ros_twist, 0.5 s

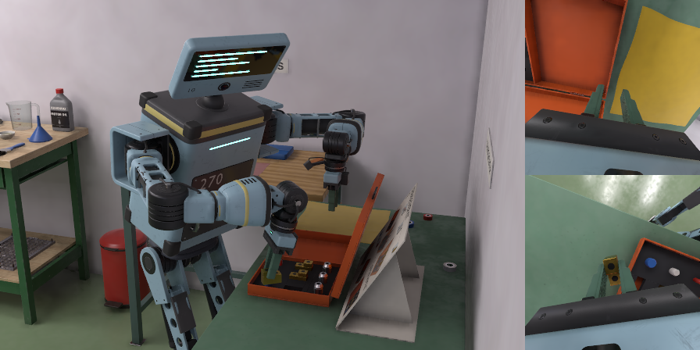R 460 -186 986, -14 -22 -97, -85 53 0, 22. L 337 260 1010, 0 -1 -100, -41 91 0, 31. Base. Camera 1430 -1284 1739, -64 70 -32, 74 67 0

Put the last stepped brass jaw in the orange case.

right_twist: {linear: {x: 0.009, y: 0.057, z: 0.005}, angular: {x: 0.00, y: 0.01, z: 1.59}}
right_gripper: {position: 0.013}
left_twist: {linear: {x: 0.000, y: 0.000, z: 0.000}, angular: {x: 0.00, y: 0.00, z: 0.00}}
left_gripper: {position: 0.031}
cmd_vel: {linear: {x: 0.000, y: 0.000}, angular: {z: 0.000}}
